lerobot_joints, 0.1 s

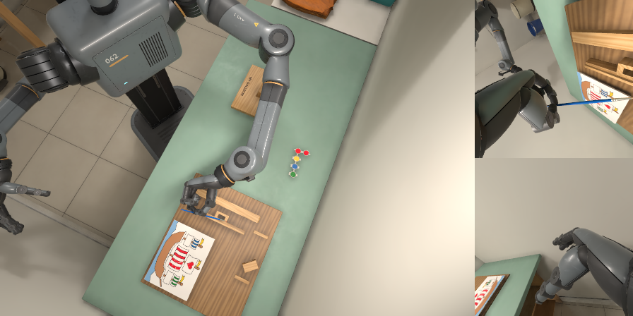R joints -48 6 64 134 -99 52 -140, 283 -505 910, 82 29 -49, 33 -94 -1, 96, tips 17 -13 122, 29 106 123, 6 107 125, -18 107 121. L joints 76 41 -81 80 -23 42 -1, 575 -153 912, 49 -84 -25, 86 41 32, 0, tips 17 -38 107, 24 -50 109, 6 -44 69, -13 -41 61. Torso joints 509. Camera 675 -83 1654, -19 17 -97, 63 78 1
{"right_j1.pos": -47.6, "right_j2.pos": 6.3, "right_j3.pos": 64.4, "right_j4.pos": 134.1, "right_j5.pos": -99.0, "right_j6.pos": 51.9, "right_j7.pos": -140.3, "right_grip.pos": 100, "right_thumb_x.pos": 16.8, "right_thumb_y.pos": -12.7, "right_thumb_z.pos": 121.9, "right_index_x.pos": 29.1, "right_index_y.pos": 105.9, "right_index_z.pos": 123.5, "right_middle_x.pos": 5.6, "right_middle_y.pos": 107.0, "right_middle_z.pos": 124.6, "right_ring_x.pos": -18.0, "right_ring_y.pos": 106.8, "right_ring_z.pos": 121.1, "left_j1.pos": 75.8, "left_j2.pos": 40.6, "left_j3.pos": -81.1, "left_j4.pos": 80.3, "left_j5.pos": -22.9, "left_j6.pos": 41.7, "left_j7.pos": -1.0, "left_grip.pos": 0, "left_thumb_x.pos": 17.0, "left_thumb_y.pos": -37.8, "left_thumb_z.pos": 107.1, "left_index_x.pos": 24.2, "left_index_y.pos": -50.1, "left_index_z.pos": 108.9, "left_middle_x.pos": 5.6, "left_middle_y.pos": -43.8, "left_middle_z.pos": 69.1, "left_ring_x.pos": -13.3, "left_ring_y.pos": -41.0, "left_ring_z.pos": 61.5, "t1.pos": 509.2}

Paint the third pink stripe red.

{"right_j1.pos": -47.5, "right_j2.pos": 6.4, "right_j3.pos": 64.4, "right_j4.pos": 134.0, "right_j5.pos": -98.9, "right_j6.pos": 51.9, "right_j7.pos": -140.3, "right_grip.pos": 100, "right_thumb_x.pos": 16.8, "right_thumb_y.pos": -12.7, "right_thumb_z.pos": 121.9, "right_index_x.pos": 29.1, "right_index_y.pos": 105.9, "right_index_z.pos": 123.5, "right_middle_x.pos": 5.6, "right_middle_y.pos": 107.0, "right_middle_z.pos": 124.6, "right_ring_x.pos": -18.0, "right_ring_y.pos": 106.8, "right_ring_z.pos": 121.1, "left_j1.pos": 76.8, "left_j2.pos": 34.4, "left_j3.pos": -81.3, "left_j4.pos": 76.7, "left_j5.pos": -24.0, "left_j6.pos": 38.5, "left_j7.pos": -2.2, "left_grip.pos": 0, "left_thumb_x.pos": 18.2, "left_thumb_y.pos": -40.8, "left_thumb_z.pos": 106.1, "left_index_x.pos": 24.1, "left_index_y.pos": -46.1, "left_index_z.pos": 105.9, "left_middle_x.pos": 5.6, "left_middle_y.pos": -44.0, "left_middle_z.pos": 69.3, "left_ring_x.pos": -13.4, "left_ring_y.pos": -40.8, "left_ring_z.pos": 61.7, "t1.pos": 509.0}
